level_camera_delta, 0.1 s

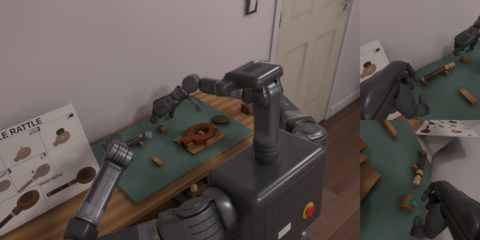R -110 901 1276, -28 91 32, -83 -6 -55, 23, tips 16 20 107, 17 74 108, 7 44 74, -10 40 66, -22 39 59. L -214 816 981, 12 88 45, 52 33 -79, 19, tips 17 -23 107, 17 -71 107, 6 -44 74, -10 -40 66, -21 -39 60. Base. Camera 950, -2 57 82, 100 3 0

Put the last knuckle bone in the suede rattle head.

R487514506501491501500t500499499i500500500m500500500r500500500l500500500 L500500500500500500499t499501500i500500500m500500500r500500500l500500500 B500500500
